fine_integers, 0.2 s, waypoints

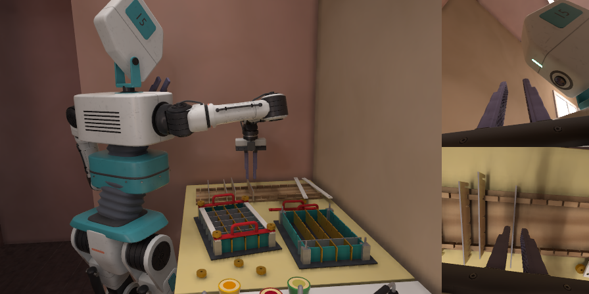R 457 -303 910, 0 0 -100, 47 -88 0, 20. L 233 -26 1329, -14 -65 75, -92 36 14, 30. Base. Camera -838 -883 1347, 85 48 -21, 48 -87 -3
45745,-30254,90989,30436,7671,-50,2043,23343,-2620,132903,5422,-5461,10948,3014,0,0,0

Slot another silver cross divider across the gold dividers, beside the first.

46675,-29204,89889,30147,8870,75,2043,23299,-2639,132954,5422,-5480,10944,3013,6,-2,-3
